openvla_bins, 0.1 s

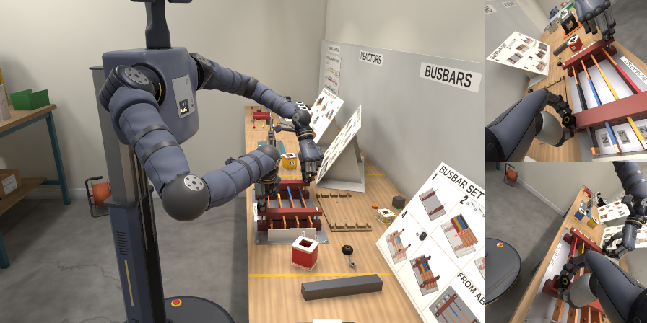R 61 136 1107, 1 94 35, 10 -35 93, 20, tips 13 29 124, 24 64 125, 5 63 125, -10 41 58, -22 41 53. L 237 56 1314, 1 93 36, -25 -35 90, 22, tips 15 -29 124, 24 -67 125, 6 -65 125, -10 -41 57, -21 -41 52. Base. Camera 1464, -1 -93 -36

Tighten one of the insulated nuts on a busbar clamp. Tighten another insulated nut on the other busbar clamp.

128 128 128 128 157 139 12 128 128 128 128 128 128 128 128 128 128 128 128 128 128 128 128 128 128 128 159 140 19 128 128 128 128 128 128 128 128 128 128 128 128 128 128 128 128 128 128
